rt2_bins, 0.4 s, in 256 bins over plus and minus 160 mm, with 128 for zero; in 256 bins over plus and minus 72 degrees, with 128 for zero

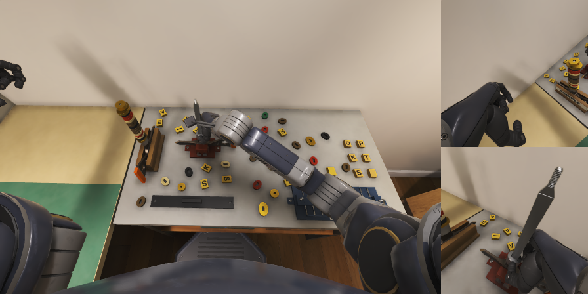R 468 78 855, -5 39 -92, 99 12 0, 10, tips 18 29 107, 18 63 108, 6 45 63, -10 42 56, -22 42 51. L 418 499 1083, -1 -8 -100, -98 17 0, 26, tips 16 -19 106, 17 -75 108, 6 -43 75, -10 -40 66, -22 -39 60. Base. Head 1 60. Camera 99 3 1413, 50 1 -87, 2 -100 0

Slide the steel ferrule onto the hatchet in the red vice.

0 130 110 130 128 128 129 219 127 118 132 126 139 132 128 128 128 128 128 128 128 128 128 128 128 128 128 128 128 187 128 128 128 128 128 128 128 128 128 128 128 128 128 128 128 128 128 128 128 128
